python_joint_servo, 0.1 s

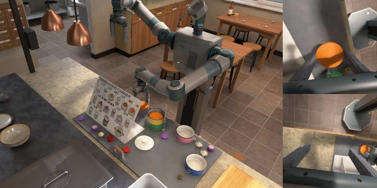R joints 24 113 2 121 -58 101 -151, 335 -502 459, 0 0 -100, 0 100 0, 128. L joints 79 -5 -100 99 -103 90 7, 435 -136 80, 3 11 -99, -99 15 -1, 91. Torso joints 820. Base. Camera 1393 709 1102, -60 -54 -59, -69 72 4
right.servo_j([0.415, 1.964, 0.034, 2.107, -1.009, 1.764, -2.627])
right.gripper.move(0.128)
left.servo_j([1.372, -0.093, -1.740, 1.721, -1.790, 1.569, 0.118])
left.gripper.move(0.091)
torso.move(0.820)
base.move(0.000, 0.000, 0.000)

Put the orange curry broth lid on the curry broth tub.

left.servo_j([1.427, -0.015, -1.693, 1.925, -1.723, 1.627, 0.219])
left.gripper.move(0.087)
